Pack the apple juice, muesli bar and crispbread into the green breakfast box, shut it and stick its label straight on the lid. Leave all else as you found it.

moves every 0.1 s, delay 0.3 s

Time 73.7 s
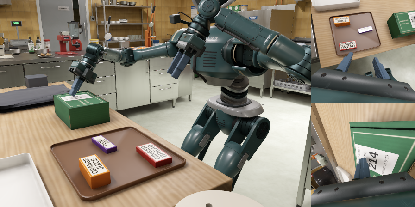C517 R412570515459579454553562558000e462542608 L511535447448585493487500599060e598526420

R506491504
R516492511
R523498515
R518509513
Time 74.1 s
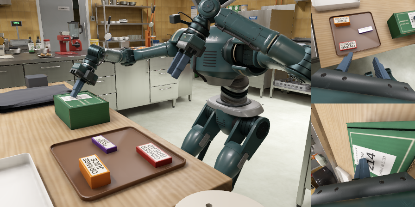C517 R412570515459579454553562558000e462541609 L511535447448585493487500599060e598525420

R507514505
R502512500
hold
hold
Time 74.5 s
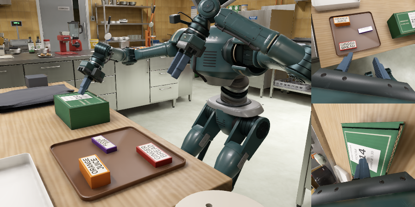C517 R420571520459579454553562558000e464542615 L511535447448585493487500599060e598525420

R501487500501500499500
R503468503501500499527
R510452511
R519450522501500500540
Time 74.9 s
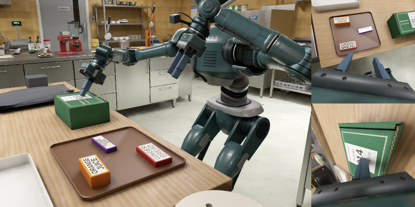C517 R420571520458578453552562558000e463542615 L511535447448585493487500599060e598525420

R525451530501500500540
R527455531500500500539
R519473521e505486517
R507490508
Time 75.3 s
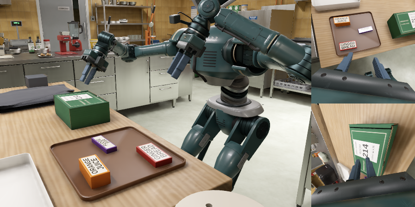C517 R425552526459579454553562559026e464534621 L511535447448585493487500599060e598525420

hold
hold
R501500500
hold
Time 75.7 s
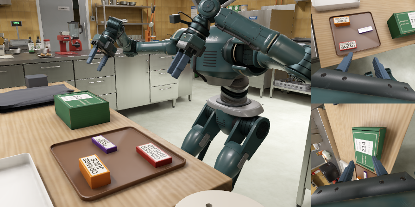C517 R431543533459578454553562558060e465530625 L511535447448585493487500599060e598525420

hold
hold
hold
hold
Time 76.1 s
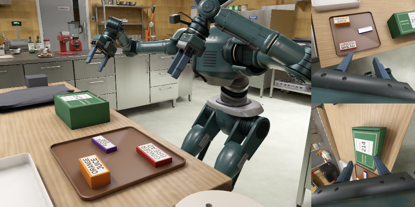C517 R432543533459579454553562558060e465530625 L511535447448585493487500599060e598525420

hold
hold
hold
hold
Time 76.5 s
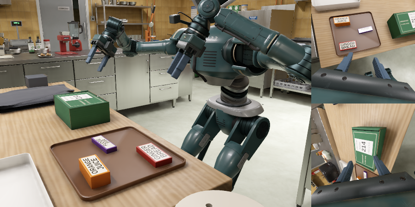C517 R431543533459579454553562558060e465530625 L511535447448585493487500599060e598525420

hold
hold
hold
hold
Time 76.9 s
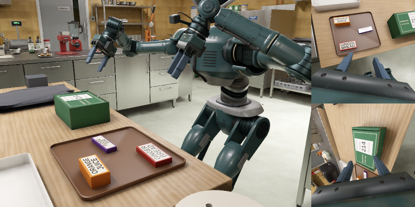C517 R431543533459579454553562558060e465530625 L511535447448585493487500599060e598525420

done
